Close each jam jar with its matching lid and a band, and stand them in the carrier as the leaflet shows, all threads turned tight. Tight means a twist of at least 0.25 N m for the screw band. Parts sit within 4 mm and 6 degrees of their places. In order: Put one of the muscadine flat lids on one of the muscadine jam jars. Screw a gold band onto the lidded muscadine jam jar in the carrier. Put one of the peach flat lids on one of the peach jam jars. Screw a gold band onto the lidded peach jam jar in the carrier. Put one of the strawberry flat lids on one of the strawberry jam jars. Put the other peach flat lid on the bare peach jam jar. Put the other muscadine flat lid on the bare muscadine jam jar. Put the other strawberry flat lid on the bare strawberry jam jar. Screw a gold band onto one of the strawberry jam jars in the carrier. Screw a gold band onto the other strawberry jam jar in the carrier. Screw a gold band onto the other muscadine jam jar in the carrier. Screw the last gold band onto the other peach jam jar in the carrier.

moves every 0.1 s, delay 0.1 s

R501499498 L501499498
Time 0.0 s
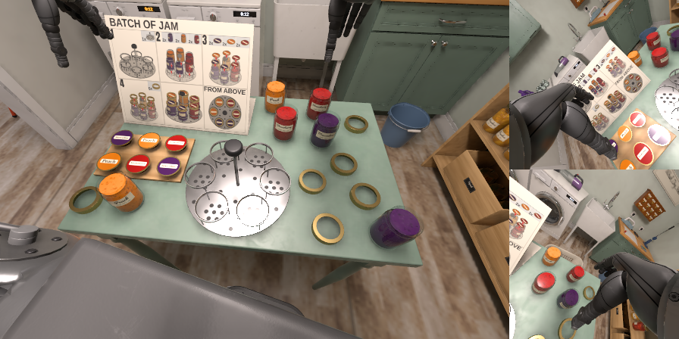C555 R535548352500600500530500595081t513490603i518589604m503590605r489590602l476588586e577500270 L428544341500600500470500405080t513510603i518411604m503410605r489410602l476412586e380521259

R501497498 L501497498
R501491498e499492501 L501490498e500492501
R501481499e499483501 L500481499e500483501
R500471499e499475501 L501471499e500474501
R500466498e499471501 L501466498e501470502
R500465498e499470501 L501465498e501469502
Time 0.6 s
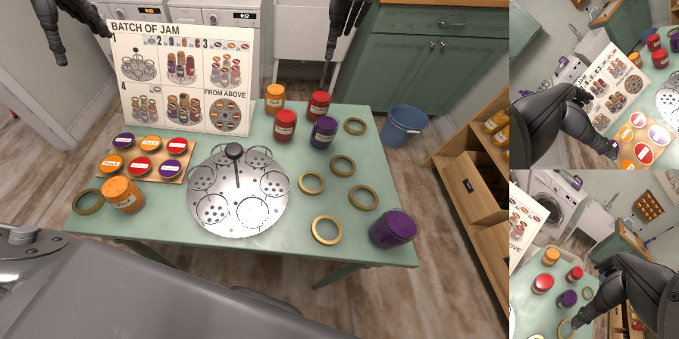C555 R535547352500600500530500595081t513490603i518589604m503590605r489590602l476588586e576500270 L428544341500600500470500405080t513510603i518411604m503410605r489410602l476412586e380521259

R501467498e499470501 L501467498e500469501
R501468499e499470501 L501468499e500469501
R501469499e499470501 L501469499e500469501
R501472499e499471501 L500472499e500471500
R501479498e500475501 L500478498e499475500
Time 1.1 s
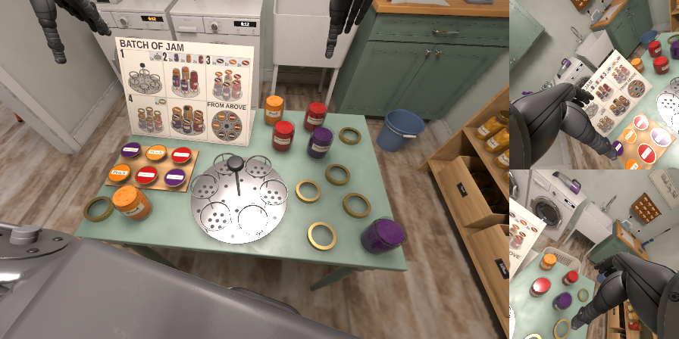C555 R535546352500600500530500595081t513490603i518589604m503590605r489590602l476588586e576500270 L428543341500600500470500405080t513510603i518411604m503410605r489410602l476412586e380521260

hold
L501494498
hold
hold
hold
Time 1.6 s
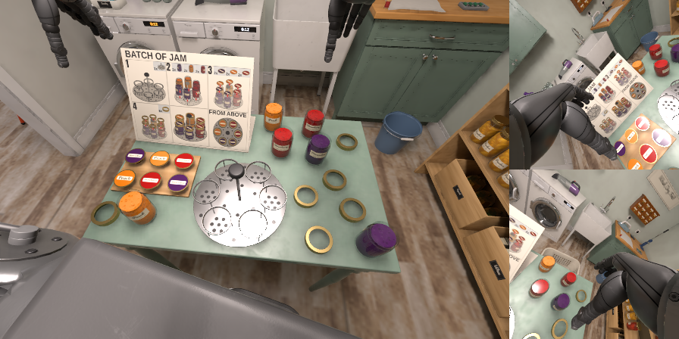C555 R535548352500600500530500595081t513490603i518589604m503590605r489590602l476588586e577500270 L428544341500600500470500405080t513510603i518411604m503410605r489410602l476412586e380521259

hold
L502508497500502500500
L503519496500505500500
L505536496500511500500
L507549495500516500500
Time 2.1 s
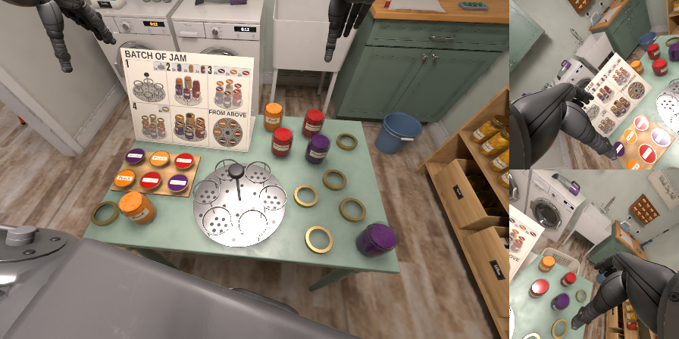C555 R535548352500600500530500595081t513490603i518589604m503590605r489590602l476588586e576500270 L428547341500600500467500405080t513510603i518411604m503410605r489410602l476412586e380522259

L509562494500520500500
L510570493500523500500
L511575493501525500500
L511577493501526500500
L511578493501526500500
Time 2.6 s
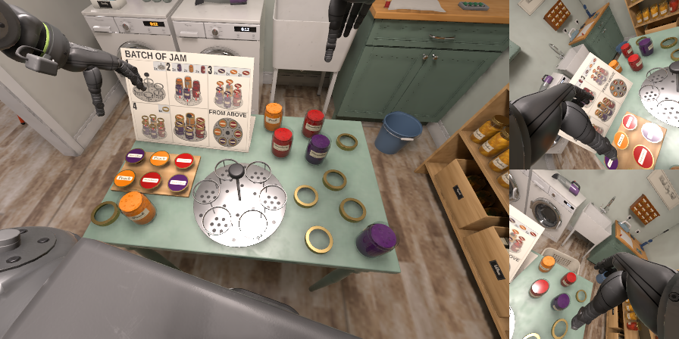C555 R535548352500600500530500595081t513490603i518589604m503590605r489590602l476588586e577500270 L432572339500600500443500418080t513510603i518411604m503410605r489410602l476412586e378529258

L511579492500526500500
L511579492500526500500
L511579492500525500500
L510577493500525501500
L510573493500524501500
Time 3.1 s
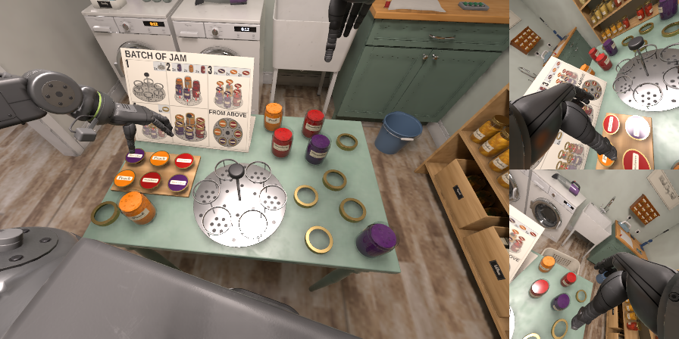C555 R535548352500600500530500595081t513490603i518589604m503590605r489590602l476588586e577500270 L436602337500600500418500442080t513510603i518411604m503410605r489410602l476412586e377537264

L509565494501522501500
L508556494501519500500
L507544495501515500500
L505533495500511500500
L503520496
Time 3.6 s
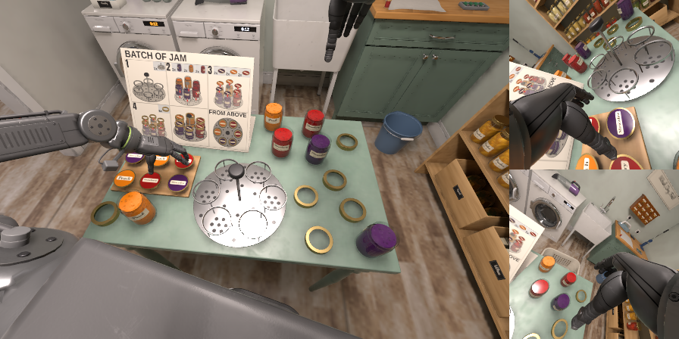C555 R535548352500600500530500595081t513490603i518589604m503590605r489590602l476588586e577500270 L439625336500600500406500465080t513510603i518411604m503410605r489410602l476412586e379548274

hold
L501503498
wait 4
L501499499
L501498498
hold
hold
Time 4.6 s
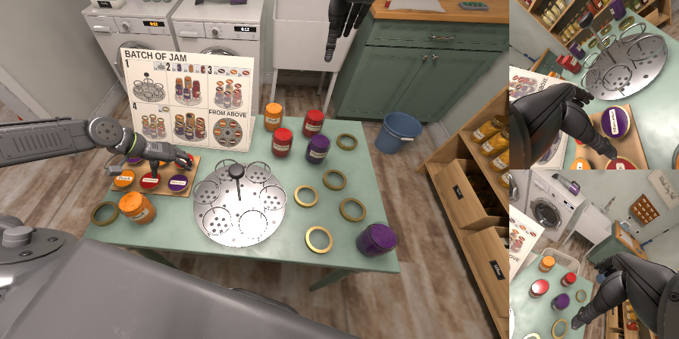C555 R535548352500600500530500595081t513490603i518589604m503590605r489590602l476588586e577500270 L439629335500600500405500469080t513510603i518411604m503410605r489410602l476412586e379551276

hold
L501499499
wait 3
Li501500500r500507501l500501501
Lm501500500r500532497l501517506
Li502500500m502500500r501553476l505544499
Lr502548460l506553476
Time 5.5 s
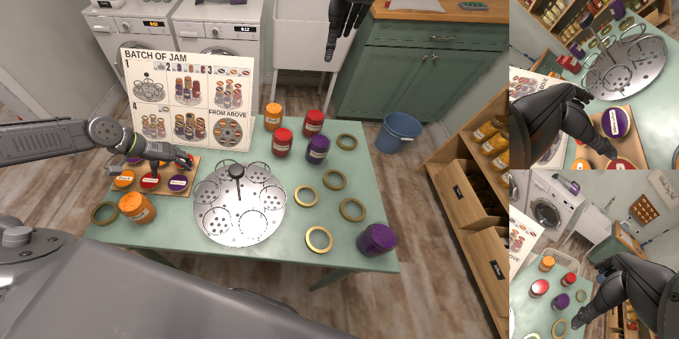C555 R535548352500600500530500595081t513490603i518589604m503590605r489590602l476588586e577500270 L439629335500600500405500469080t513510603i518411604m503410605r489420603l476416588e379551276

Lr502526458l504537460
Lr500506475l501514465
Lr500500490
Lr500499496l501500496
L501502498t500498501i500503501m500501500l501500498
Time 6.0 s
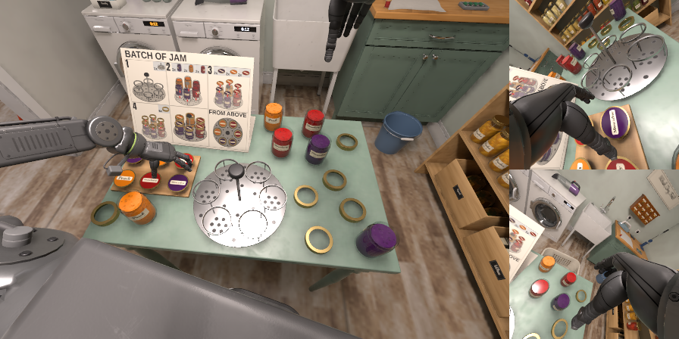C555 R535548352500600500530500595081t513490603i518589604m503590605r489590602l476588586e577500270 L439629335500600500405500469080t513511603i520411604m505410605r491467558l482468552e379551276

L502508496t500491503i500506502m500505501r501500498l501500498
L503516495501501500500t500498501i500503501m500501500l500500499
L504523494t500490502i500505501m500506500r500500498l500499499
L503526495t500503499i500498499m500500499r500500501l500500501
L502525496r500500501
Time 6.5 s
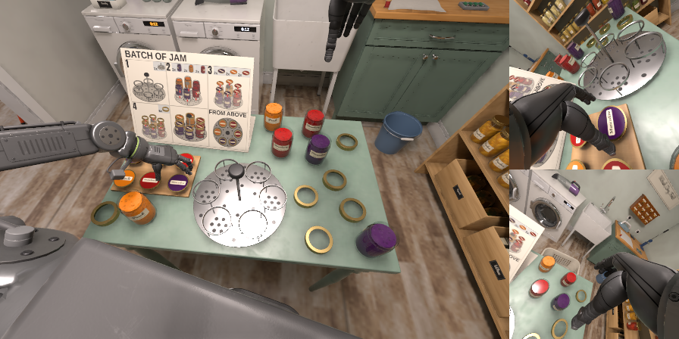C555 R535548352500600500530500595081t513490603i518589604m503590605r489590602l476588586e577500270 L440633334500600500405500470078t513506605i520416606m505413606r492466555l482467550e380552277

L502521497t500505499r500500501l500500501
L501516497
L501511498
hold
hold
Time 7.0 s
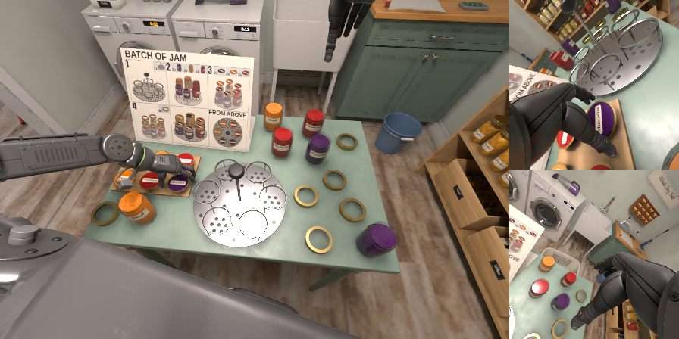C555 R535548352500600500530500595081t513490603i518589604m503590605r489590602l476588586e577500270 L440641333500600500405500470080t513508604i520413605m505414605r492466556l482467550e381556279

hold
hold
Lt500496500i500505500m500504500
Lt500494500i500507500m500506500
Lt500494500
Lt500495500i500506500m500506500
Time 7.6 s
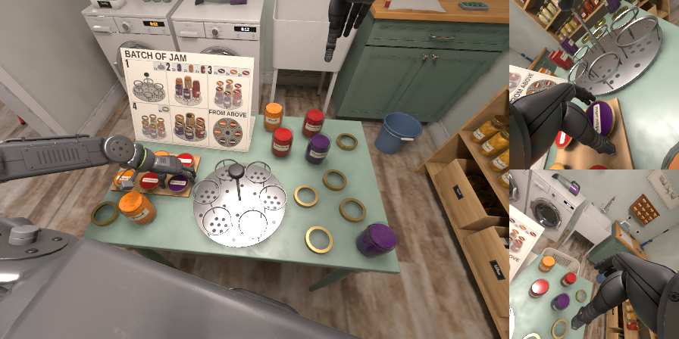C555 R535548352500600500530500595081t513490603i518589604m503590605r489590602l476588586e577500270 L440642333500600500405500470075t513505604i520418605m505417605r492466556l482467550e381557279

Lt500494500m500506500
Lt500494501i500504501m500503501r500500499l500500499
Lt500497500m500502500r499500500
Li500501500m500501500r499500500
Lm500501500
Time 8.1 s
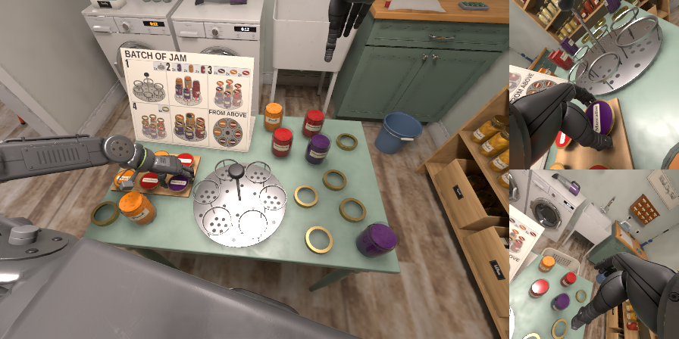C555 R535548352500600500530500595081t513490603i518589604m503590605r489590602l476588586e577500270 L440642333500600500405500470062t513498605i520423605m505423605r492466555l482467550e381557279

Lt500495500i500502500m500502500r500500499
Lr501500498l501500498
L500496499i500503500m500502500
L501492499t500497500r500500498
L505481499t500498500r500499499
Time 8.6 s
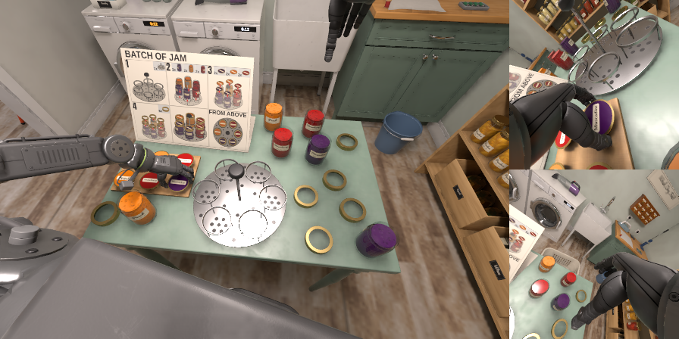C555 R535548352500600500530500595081t513490603i518589604m503590605r489590602l476588586e577500270 L440642333500600500405500470059t513496604i520424605m505425605r492466554l482467548e381557279

L512471500m500501500
L529465502500501500500
L548465505r500500501
L565470507l500500501
L576476509500501500500
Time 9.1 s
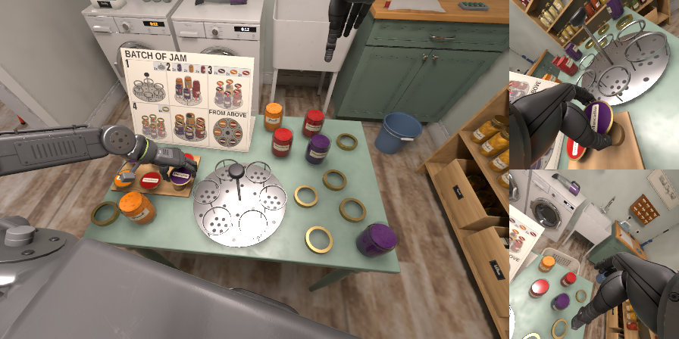C555 R535548352500600500530500595081t513490603i518589604m503590605r489590602l476588586e577500270 L447632334500600500404500471058t513496604i520425605m505426605r492466553l482467548e381555279

L582482510500501500500
L585485511
L586487510501501500500e549538549
L586488509501501500500e555532549
L586488506e560529546
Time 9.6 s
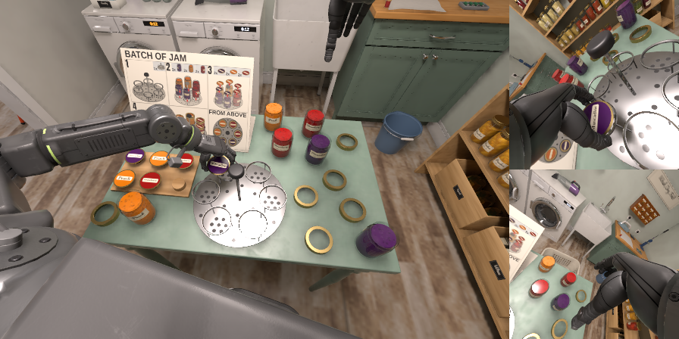C555 R535548352500600500530500595081t513490603i518589604m503590605r489590602l476588586e576500270 L476626338500600500404500472058t513496604i520425605m505426605r492466554l482467549e392569294

L586488502501502500500e565525543
L586489495r500500501
L585489487
L583489478
L581489470501501499500
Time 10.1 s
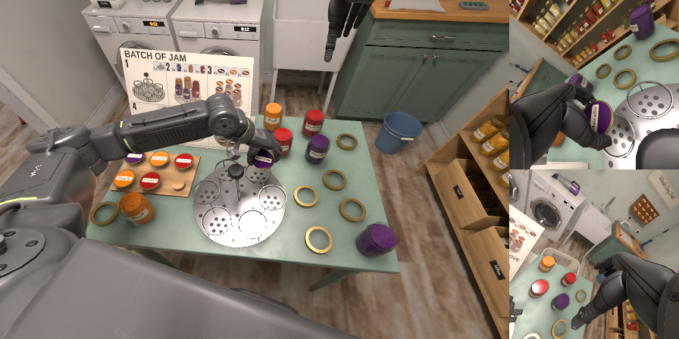C556 R535548352500600500530500595081t513490603i518589604m503590605r489590602l476588586e576500270 L508622339499600500403499474058t513496604i520425605m505426605r492466554l482467549e416579310

L577489461500502499500
L574489455
L570489449
L567490445500502500500e567505503
L566490443e568502499
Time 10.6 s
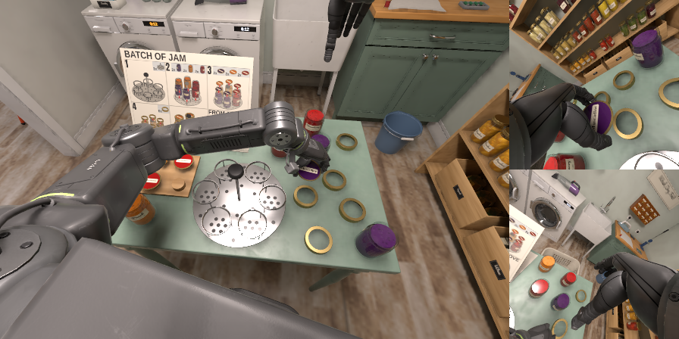C556 R535548352500600500530500595081t513490603i518589604m503590605r489590602l476588586e576500270 L538618326499600500403499476058t513496604i520425605m505426605r492466555l482467549e441584316

L565489442e568489501
L563490443e568478501
L559490446501501499500e565476498
L552491452e558482492
L545492458500502499500e551483490
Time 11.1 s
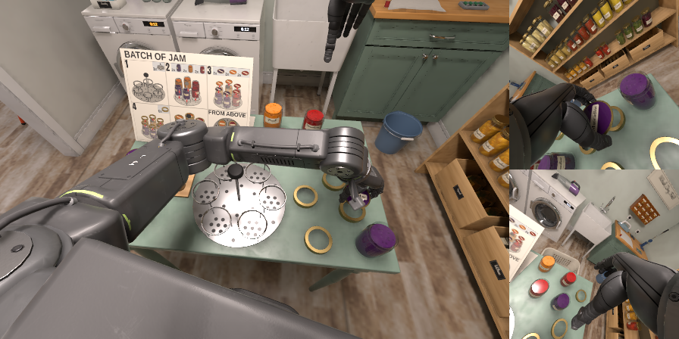C555 R535548352500600500530500595081t513490603i518589604m503590605r489590602l476588586e576500270 L562614305499600500403499477058t513496604i520425605m505426605r492466555l482467549e467580317

L535494467e541482491
L526496474e530479495
L516497484e519484497
hold
hold
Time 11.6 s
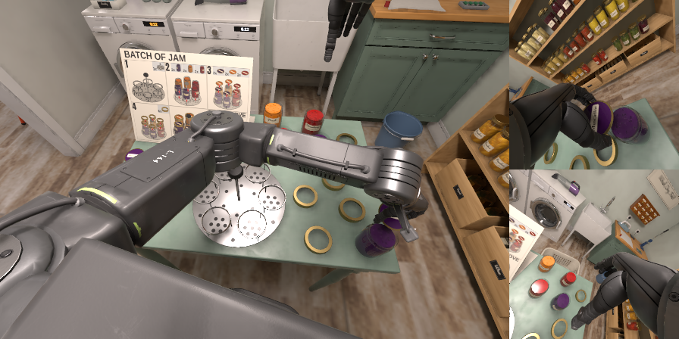C555 R535548352500600500530500595081t513490603i518589604m503590605r489590602l476588586e575500270 L576612293499600500402499479058t513496604i520425605m505426605r492466555l482467549e483573314

hold
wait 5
L498500499
hold
hold
hold
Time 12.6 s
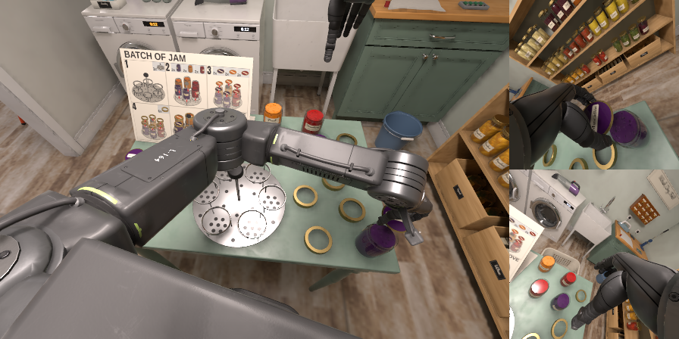C555 R535548352500600500530500595081t513490603i518589604m503590605r489590602l476588586e576500270 L577612292500600500402500479058t513496604i520425605m505426605r492466555l482467549e483572314

L497503496
L496508492
L494514489
L494517487
L494519488
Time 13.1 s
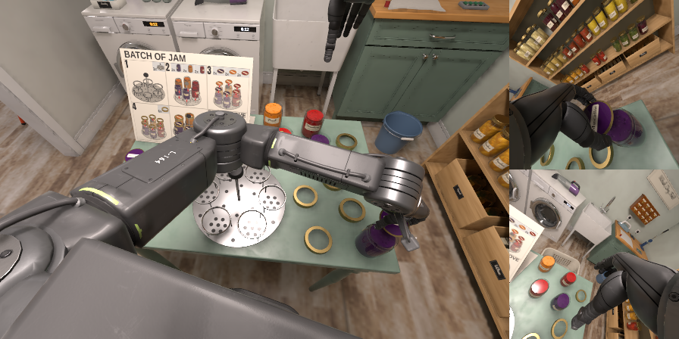C555 R535548352500600500530500595081t513490603i518589604m503590605r489590602l476588586e576500270 L576615290500600500402500479058t513496604i520425605m505426605r492466555l482467549e483574314

L495518489
L497515492
L498512495
hold
hold
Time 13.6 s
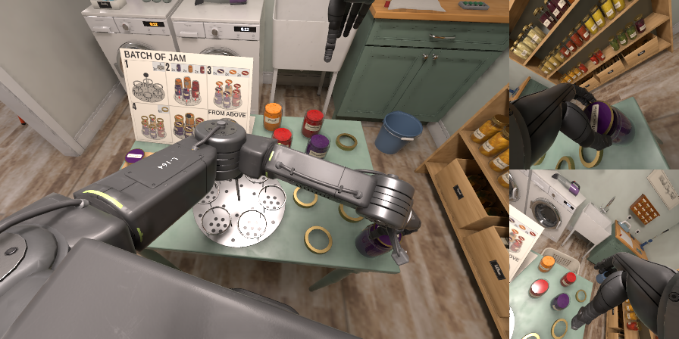C555 R535548352500600500530500595081t513490603i518589604m503590605r489590602l476588586e576500270 L575621287500600500402500479058t513496604i520425605m505426605r492466555l482467549e482578312

L499501499
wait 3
L499498499
L499497499
hold
hold
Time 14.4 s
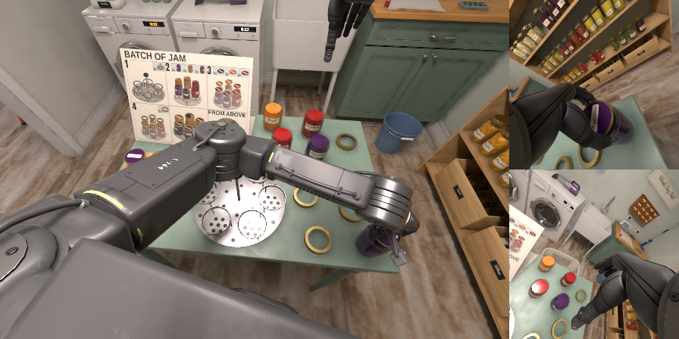C555 R535548352500600500530500595081t513490603i518589604m503590605r489590602l476588586e576500270 L574622287500600500402500479058t513496604i520425605m505426605r492466555l482467549e482579312

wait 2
Lt500499500i500501500
L499500499t501500500i500501500
Lt500501500i500499500m500499500
Lt500502500i500498500m500498500
Lt500503500i500497500m500497500
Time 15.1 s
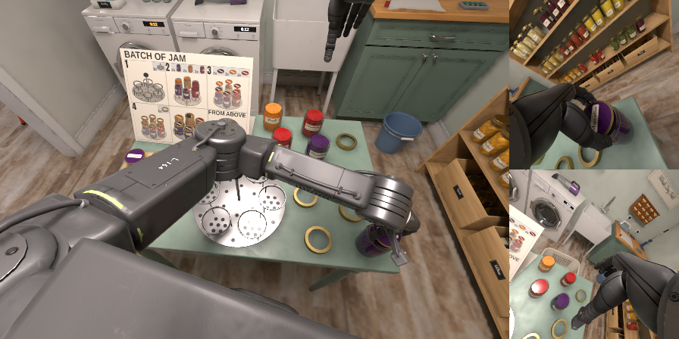C555 R535548352500600500530500595081t513490603i518589604m503590605r489590602l476588586e576500270 L574621287500600500402500479059t513497604i520424605m505426605r492466555l482467549e482578312

Lt500503500i500497500m500496500
Lt500508500i500492500m500492500
Lt500508500m500491500l500500501
Li500494500r500500501
hold
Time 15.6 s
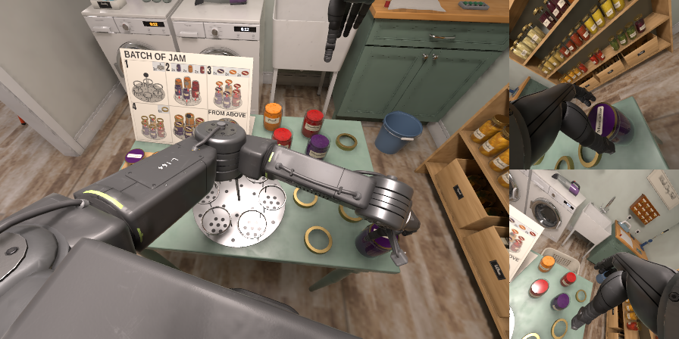C555 R535548352500600500530500595081t513490603i518589604m503590605r489590602l476588586e576500270 L574621287500600500402500479077t513506604i520415605m505417605r492466555l482467549e482578312

hold
hold
hold
L499501499
hold
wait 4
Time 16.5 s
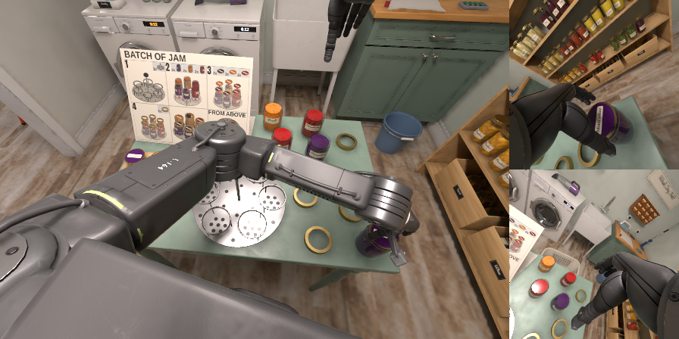C555 R535548352500600500530500595081t513490603i518589604m503590605r489590602l476588586e576500270 L574622287500600500402500479080t513507604i520414605m505415605r492466555l482467550e482579312

hold
L497491502500499500500t500502500i500499500m500498500
L493483505
L483475515500498500500i500499500m500498500e483485514
L471473525500497500500e471483519
L459471535500496500500e456482523
L451471543500496500500e447481523
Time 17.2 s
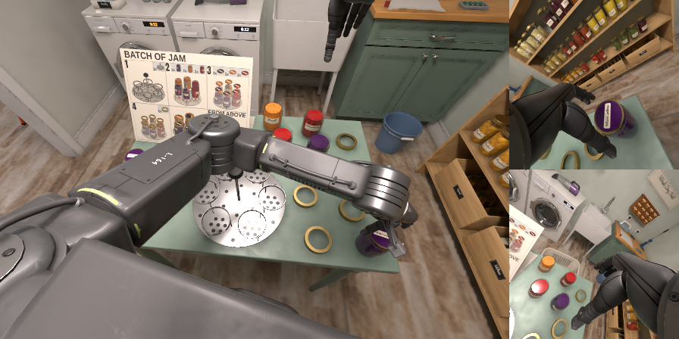C555 R535548352500600500530500595081t513490603i518589604m503590605r489590602l476588586e575500270 L571616291500600500403500477080t513508604i520413605m505413605r492466555l482467550e478575315

L446472548500496500500
L445472550500495500500
L444473550500495500500
R500500498500499500500 L444473550500495501500
R500507493500495500500 L443473550500495501500
